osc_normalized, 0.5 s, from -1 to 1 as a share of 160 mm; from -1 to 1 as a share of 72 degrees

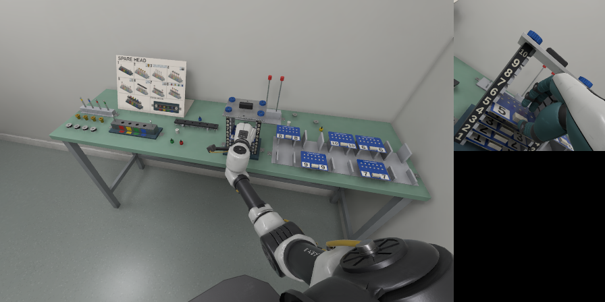R 627 -415 128, 50 -43 -75, 58 -49 66, 21, tips 15 29 125, 23 64 126, 6 64 125, -10 40 63, -21 39 58. Base. Head -28 45. Camera 67 -42 713, 62 -33 -71, -47 -88 0

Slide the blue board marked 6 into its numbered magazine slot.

[0.052, -0.040, 0.002, -0.042, -0.053, 0.005, 0.58, 0.000, 0.000, 0.000, 0.000, 0.000, 0.000, 0.006, 0.000, 0.000, 0.000, 0.000, 0.015, 0.006, -0.007, 0.003, 0.000, 0.000, 0.000, 0.000, 0.000]
